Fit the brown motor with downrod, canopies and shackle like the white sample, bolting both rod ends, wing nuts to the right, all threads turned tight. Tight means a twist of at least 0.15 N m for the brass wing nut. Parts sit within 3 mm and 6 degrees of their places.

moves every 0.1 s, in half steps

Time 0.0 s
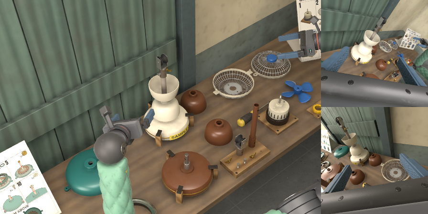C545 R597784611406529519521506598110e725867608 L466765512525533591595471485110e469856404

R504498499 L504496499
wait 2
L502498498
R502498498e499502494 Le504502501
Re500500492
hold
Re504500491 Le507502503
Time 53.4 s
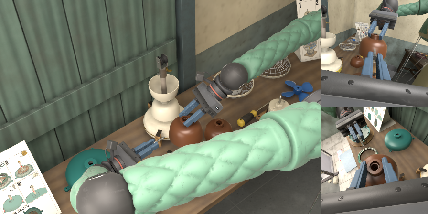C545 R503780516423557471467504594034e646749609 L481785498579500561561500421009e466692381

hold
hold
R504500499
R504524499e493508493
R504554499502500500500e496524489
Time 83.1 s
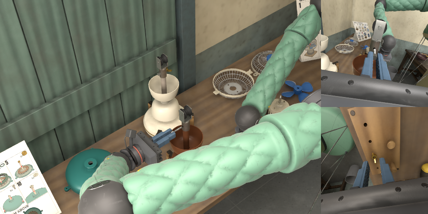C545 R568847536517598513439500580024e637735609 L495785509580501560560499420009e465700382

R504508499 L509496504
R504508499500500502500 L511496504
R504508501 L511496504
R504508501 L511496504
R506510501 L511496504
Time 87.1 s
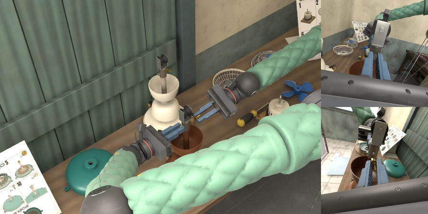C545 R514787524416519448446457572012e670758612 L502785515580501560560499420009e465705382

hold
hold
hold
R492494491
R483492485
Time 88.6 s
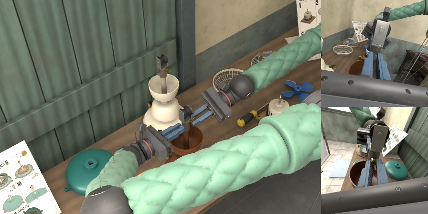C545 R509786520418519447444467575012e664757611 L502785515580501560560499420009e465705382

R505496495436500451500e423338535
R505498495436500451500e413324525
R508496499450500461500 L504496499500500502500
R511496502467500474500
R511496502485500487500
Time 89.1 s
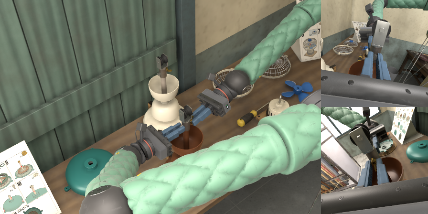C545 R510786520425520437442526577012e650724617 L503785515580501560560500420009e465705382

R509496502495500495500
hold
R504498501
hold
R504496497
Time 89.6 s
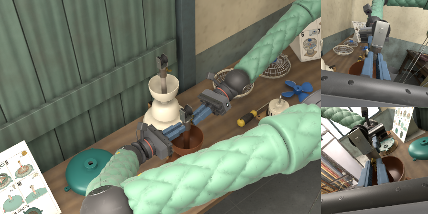C545 R510786520426520436443529576012e648721617 L503785515580501560560500420009e465705382

hold
hold
hold
R504496499500500500524
hold
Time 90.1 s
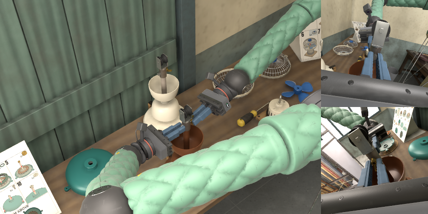C545 R510786520426520436443530577012e648721617 L503785515580501560560500420009e465705382

hold
hold
R504496499500500502500
R492480510497502517500
R475460527494506534500
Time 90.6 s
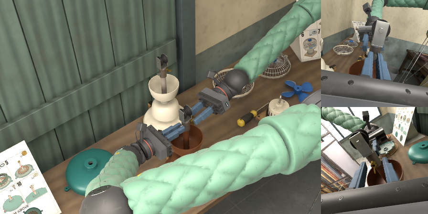C545 R509783522424514437442526577036e650723617 L503785515580501560560500420009e465705382

R471468538501506538500
R475494537516504532500
R484520523525502526500
R494540509529502523500
R509542492528500521500
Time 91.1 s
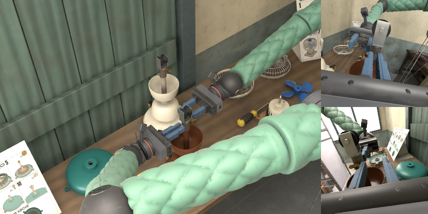C545 R503787528420504440440497580036e652736615 L502785515580501560560500420009e465705382

R519532480528500521500 L504496497
R527508469521500516500
R530488464512500508500
R523464469505500503500
R515448481
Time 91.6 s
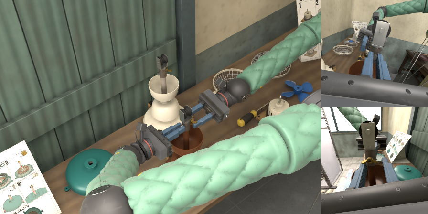C545 R509785521420504440441481578036e658748614 L503785515580501560560500420009e465705382

R502444498
R490452514
R481476528
R476498535e464452503
R483524528e467476496
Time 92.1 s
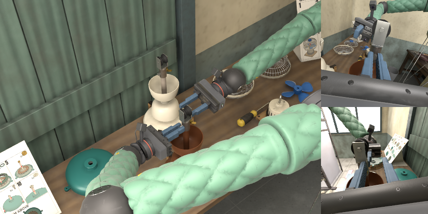C545 R504779527420504440440481578036e656739616 L502785515580502561561500420009e465705382

R491544518
R502548500
R515542483
R525524471
R528498464
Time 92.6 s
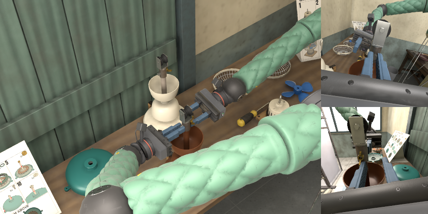C545 R506789525420503440441481578035e656745614 L503785515580501560560500420009e465705382

R526474467
R520454476
R507446493
R493448507
R484466523
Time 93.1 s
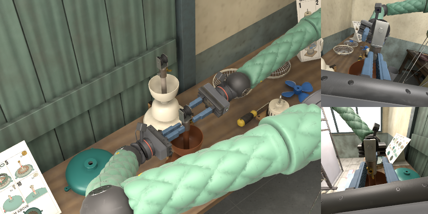C545 R507779523420504440441481578036e659745615 L502785515580502560560500420009e465705382

R478488533
R479516530
R486538523
R500548508e479518488
R511548492e489534486
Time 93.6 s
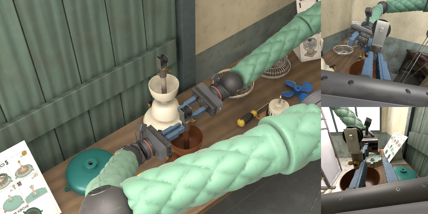C545 R503786528420504440440481578036e654739615 L502785515580501560560500420009e465705382

R522532476e500540488
R526508467
R528484464
R523460469
R512448486
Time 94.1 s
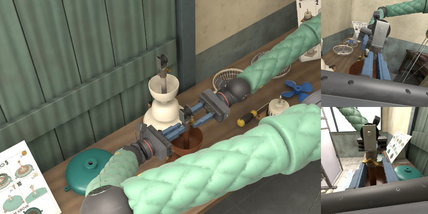C545 R509784521420504440441481578036e659748614 L503785515580501560560500420009e465705382

R498444502
R487458519
R481480530
R480506532
R483530528
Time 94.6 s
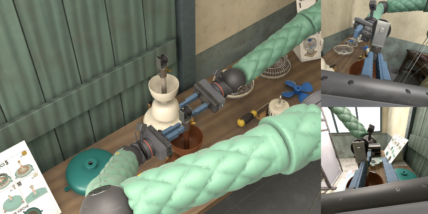C545 R504780527420504440440481578036e655738616 L502785515580502561561500420009e465705382

R492546514
R504550499
R517538481
R527520469
R528492464
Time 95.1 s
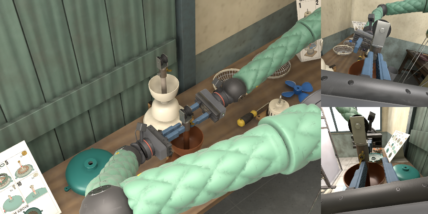C545 R506789524420504440441481578035e655744614 L503785515580501560560500420009e465705382

R526468467
R517450481
R505444495
R492452512
R481470526e469448506
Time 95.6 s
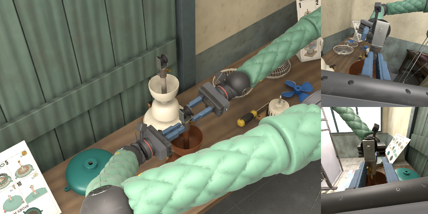C545 R507779523420504440441481578036e658743615 L502785515580502560560500420009e465705382

R477496531e464456501
R479520530e461464497
R490542520e468490492
R501550504
R512544488
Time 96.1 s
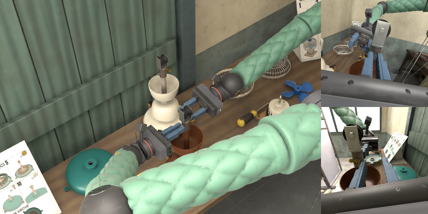C545 R504787528420503440440481578036e654739615 L502785515580501560560500420009e465705382

R523526471
R528500466
R528478464
R518458476
R508450490
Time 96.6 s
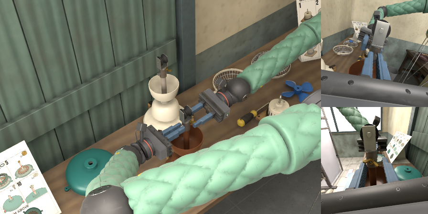C545 R509784521420504440441481578036e659748614 L503785515580501560560500420009e465705382

R502458500
R502478500500500500504
R503504495
R506524487
R506526487
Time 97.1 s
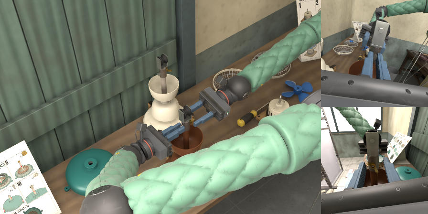C545 R509784520420504440441481578040e659747614 L503785515580501560560500420009e465705382

R504512491
hold
hold
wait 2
R504496499507500507500
R504496499514500512500
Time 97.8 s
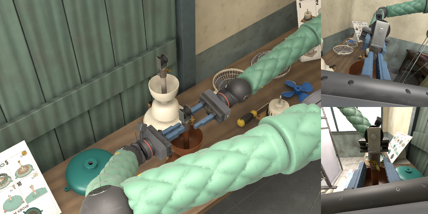C545 R509785520420504440441478578040e659750613 L502785515580501560560500420009e465705382

R504498497519500515500
R504498497517500513460
R504498497510500508500
hold
hold
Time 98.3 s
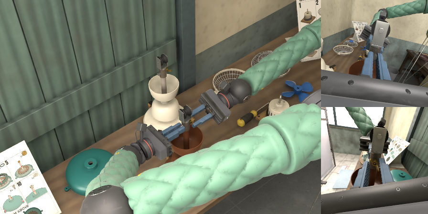C545 R509785520420503441444465575013e660753612 L503785515580501560560500420009e465705382

hold
hold
R504496499498500498500
R504496499479500484500
R504496497458500469500e469454508
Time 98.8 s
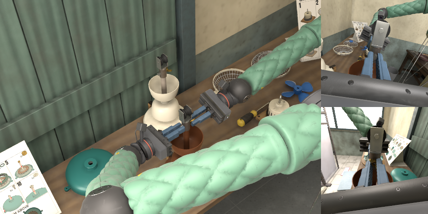C545 R509785520420504440441477578011e660751613 L503785515580501560560500420009e465705382

R502496498448500461500
R504498497446500459500e459438508
R504498499443500458500
R504498499446500459500
R504498499445500457500
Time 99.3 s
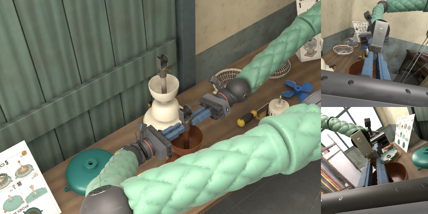C545 R509785520421503438444537574011e653737615 L502785515580501560560499420009e465705382

R504498497445500457500
R504498497446500459500
R504498497446500459500
R504498499445500457500
R504498499445500457500
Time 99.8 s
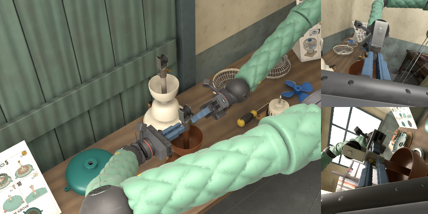C545 R509785520422501437467584543011e646725615 L502785515580501560560499420009e465705382

R502498500445500455500
R504498497445500455500
R504498497443500458500
R504498497447500459500
R504498499466498472500
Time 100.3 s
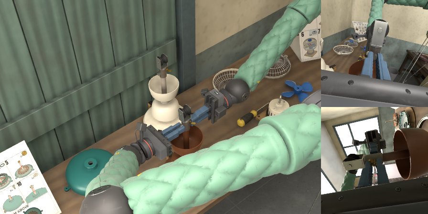C545 R509785520422500437500600499011e641718614 L502785515580501561561499420009e465705382

R504498497486498488500
R504498497
hold
R504498499500500498529 L504498499500502500517
hold
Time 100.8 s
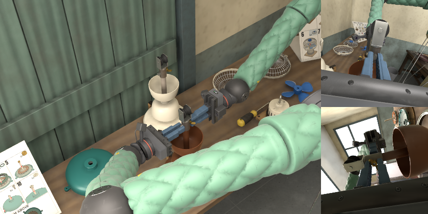C545 R509785520422500437503600497026e641717614 L502785515580501560560499420009e465705382

hold
hold
R506496499 L501496496
R522496510 L489496486
R539496523504500501503 L475494474500500502508
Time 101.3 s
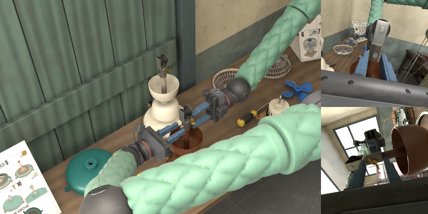C545 R511785521422500437503600497040e642716615 L500785513580501560560499420034e465704382

R546496526522500510500 L462490462
R543494522542500518507 L452486452500500500516
R536492516553500523500 L450482442
R533492512557500524503e539502513 L451478436500500500510
R530494509557500524500e543518512 L463478444
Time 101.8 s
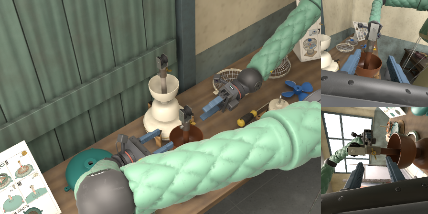C545 R521784527421512440486592537050e655715620 L488781499580502560560500420060e466690381

R528492509557500524504e551538511 L471482457
R526494507549500521500e546542508 L487488476
R524492508542500518500e529520505
R519494505538500517503e501476504
R519492505542502518500e476430502
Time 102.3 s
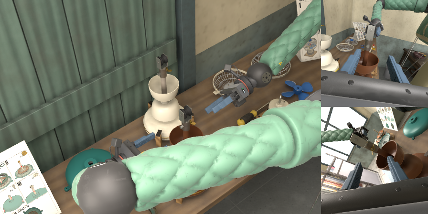C545 R526783530418521447472566570057e667720623 L485780495580501560560500420060e467684381

R522490506551502521500e465408498
R523490506550500519500e467412496 L502498498
R523492506542500518500e464418491
R517494505529500513500e468442490
R509496502513500506503
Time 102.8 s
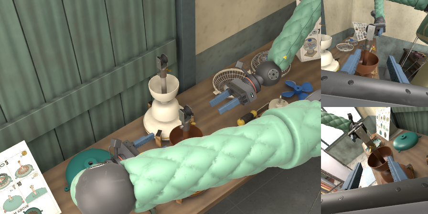C545 R530782532414526456465533588057e658695621 L485780495580501560560500420060e467684381

hold
R504498499 L504498499
hold
hold
hold
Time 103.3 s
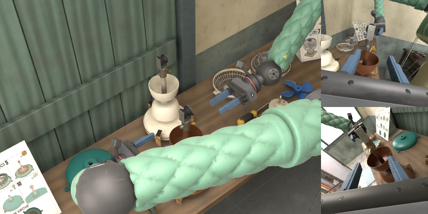C545 R530782532414526456465533588060e658694621 L485780495580501560560500420060e467684381

hold
hold
R504496497
hold
hold
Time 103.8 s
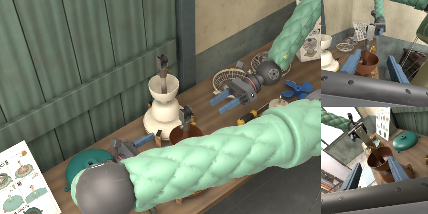C545 R530782532414526456465533588060e658694621 L485780495580501560560500420060e467684381

hold
hold
hold
hold
hold
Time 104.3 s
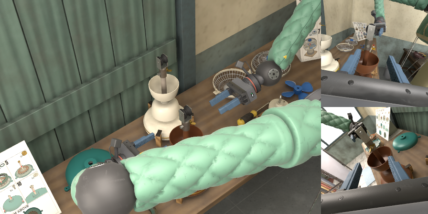C545 R530782532414526456465533588060e658694621 L485780495580501560560500420060e467684381

done
